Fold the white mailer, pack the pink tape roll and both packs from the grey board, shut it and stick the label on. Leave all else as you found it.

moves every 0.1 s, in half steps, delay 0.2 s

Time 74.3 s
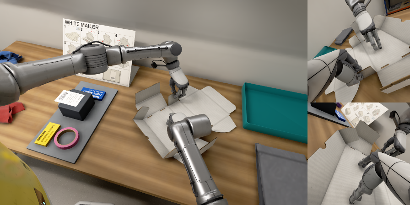C549 R530686367500600502466498594100t509494634i525609636m505611634r489544569e545637255 L534676416499600503435497576000t517457633i524445635m507443635r489457567e446608395

L475480483507500492500t504464481m498518490r500499497
L473482482508500491500t504464481r500499497
L471486479508498491500t503464481m498517490r500499497
L470490476506500490500t503465481i498519490
L469496473506500490500t503465481r500499499
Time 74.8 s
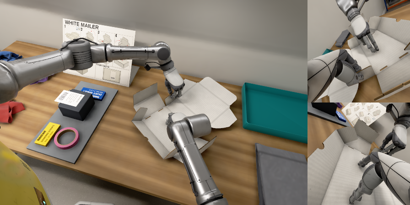C549 R529686367500600502465498594100t509493634i526609636m508611634r489544569e545636255 L528673412506599511435496576000t517457633i523444635m506444635r489456562e430610403

L469504473507500492500t503465481r500498499
L467512472507500492500t503464481
L467520472507500492500t503464481m498515492
L467526472506500494500t502464481
L468534475505500496500t505464480m498516491
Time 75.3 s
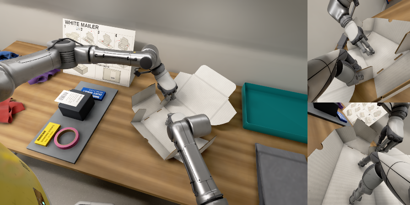C549 R529686367500600502464498593100t509493634i526609636m510611634r489544569e545636256 L522672407517597519434497575000t517458633i523445635m507445633r489453560e414613408

L471538481505502496500t505464480
R503520495 L476540486504502498500t505464480
R503498495 L481542489502500497500t504465481
R503476495495504501500t500504501i500497500m497492501 L483542493502500497500t504465481e481516496
R504466498498512512500t500517502i500491501m498485500r500500499 L488536498t504465481
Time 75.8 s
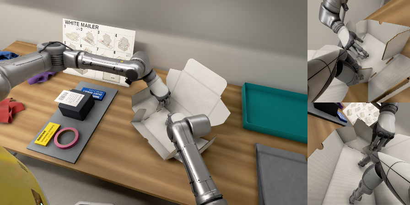C549 R529686366500600502464499593101t509494634i525609636m509613635r489544569e545636256 L516674401525594525435497576000t517457633i523444635m506445633r489453560e404616408

R505468496499522522500t501533502i499485502m499480499r500500497 Lt504465481
R504476493499524527500t499494498i501509497m500501500r500500502 Lt504465481
R505480491499524527500t498486497i501513496m500504500 Lt504465481
R504480493500524528500t498486497i501510496m500502500 Lt504465481
R503478495500526528500t500502499i500499498m500493500 Lt504465481
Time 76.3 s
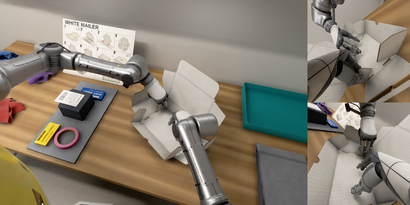C549 R529679364484599501480496598076t511507636i525599638m506599635r489544570e546636253 L514676400527593526435498576000t518456633i523443635m506445633r489453560e400617408

R504478493500526528500t501508500i500496498m500490500 Lt504465481
R504478493500524528500t502510500i500494499m500490500 Lt504465481
R502482492499522527500t502510500i500492500m500489500 Lt504465481
R502490497500514516500t502510500i500491500m500489500 Lt504465481
Rt502510500i500490500m500489500 Lt504465481
